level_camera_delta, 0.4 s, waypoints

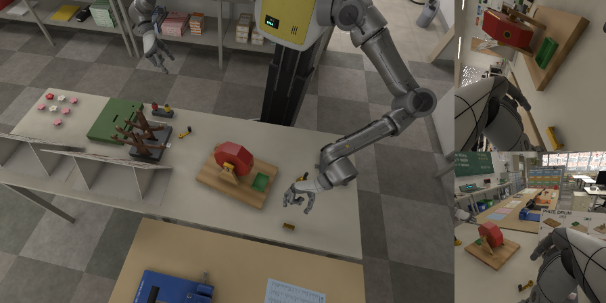R -255 711 916, 56 82 -11, -20 0 -98, 51, tips 11 5 134, 16 97 135, 7 47 80, -11 43 71. L 269 945 350, -17 82 -54, 95 0 -31, 42, tips 12 -10 134, 17 -91 135, 7 -47 80, -11 -43 71. Camera 1039, 0 84 54, 100 0 0

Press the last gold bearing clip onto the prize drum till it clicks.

R500500500500500500499t500500500i500500500m500500499r500500500 L500512494498500501499t500500500i500500500m499500500r500500499
